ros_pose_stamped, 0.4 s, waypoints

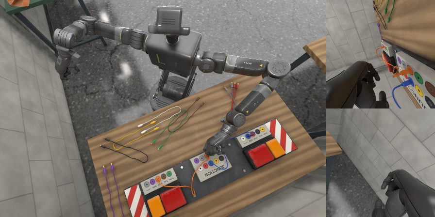R 421 -469 1042, 0 0 -100, 92 -39 0, 15, tips 17 26 106, 17 68 108, 6 43 74, -10 40 67, -22 39 60. L 524 430 963, 81 41 -43, -46 88 -4, 15, tips 17 -25 106, 17 -68 108, 7 -43 74, -10 -40 66, -21 -39 59. Base. Camera 620 211 1781, -27 -15 -95, -39 92 -4
right_pose: {position: {x: 0.4206, y: -0.4686, z: 1.0420}, orientation: {x: -0.833, y: -0.553, z: -0.002, w: 0.002}}
right_gripper: {position: 0.0149}
right_thumb: {thumb_x: 0.0174, thumb_y: 0.0259, thumb_z: 0.1060}
right_index: {index_x: 0.0173, index_y: 0.0683, index_z: 0.1079}
right_middle: {middle_x: 0.0064, middle_y: 0.0433, middle_z: 0.0743}
right_ring: {ring_x: -0.0101, ring_y: 0.0400, ring_z: 0.0666}
right_little: {little_x: -0.0216, little_y: 0.0392, little_z: 0.0596}
left_pose: {position: {x: 0.5241, y: 0.4297, z: 0.9628}, orientation: {x: -0.212, y: 0.818, z: 0.112, w: 0.523}}
left_gripper: {position: 0.0154}
left_thumb: {thumb_x: 0.0170, thumb_y: -0.0255, thumb_z: 0.1063}
left_index: {index_x: 0.0170, index_y: -0.0684, index_z: 0.1078}
left_middle: {middle_x: 0.0065, middle_y: -0.0433, middle_z: 0.0739}
left_ring: {ring_x: -0.0102, ring_y: -0.0403, ring_z: 0.0658}
left_little: {little_x: -0.0212, little_y: -0.0389, little_z: 0.0594}
base: {forward: 0.0000, left: 0.0000, turn_left: 0.000}

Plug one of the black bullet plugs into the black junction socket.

right_pose: {position: {x: 0.4211, y: -0.4693, z: 1.0414}, orientation: {x: -0.833, y: -0.553, z: -0.002, w: 0.002}}
right_gripper: {position: 0.0146}
right_thumb: {thumb_x: 0.0174, thumb_y: 0.0257, thumb_z: 0.1060}
right_index: {index_x: 0.0173, index_y: 0.0680, index_z: 0.1071}
right_middle: {middle_x: 0.0064, middle_y: 0.0432, middle_z: 0.0737}
right_ring: {ring_x: -0.0101, ring_y: 0.0401, ring_z: 0.0667}
right_little: {little_x: -0.0208, little_y: 0.0391, little_z: 0.0589}
left_pose: {position: {x: 0.5247, y: 0.4285, z: 0.9966}, orientation: {x: -0.211, y: 0.819, z: 0.112, w: 0.522}}
left_gripper: {position: 0.0157}
left_thumb: {thumb_x: 0.0172, thumb_y: -0.0248, thumb_z: 0.1064}
left_index: {index_x: 0.0170, index_y: -0.0682, index_z: 0.1077}
left_middle: {middle_x: 0.0065, middle_y: -0.0441, middle_z: 0.0731}
left_ring: {ring_x: -0.0103, ring_y: -0.0402, ring_z: 0.0658}
left_little: {little_x: -0.0215, little_y: -0.0390, little_z: 0.0595}
base: {forward: -0.0001, left: 0.0000, turn_left: 0.000}
